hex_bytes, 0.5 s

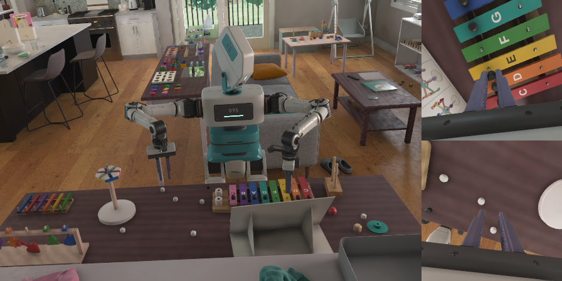R -285 942 1524, 0 100 0, -98 0 -18, 29. L 288 986 1427, 0 100 1, 26 -1 96, 17. Base. Camera 1830, -3 45 89, 100 7 0

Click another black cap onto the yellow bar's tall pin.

800800800800800800C618347B4893800800800FE4800800800
